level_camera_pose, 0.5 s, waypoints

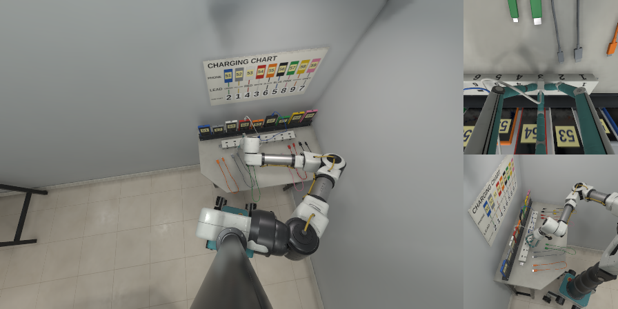R 73 1023 476, -7 89 45, -92 -23 31, 13, tips 0 -14 199, 11 8 199, -9 5 198. Base. Camera 1080, 0 93 36, 100 0 0
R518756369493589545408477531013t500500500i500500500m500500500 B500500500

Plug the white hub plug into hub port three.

R519752368494591542408479532000t500506498i493495497m503498499
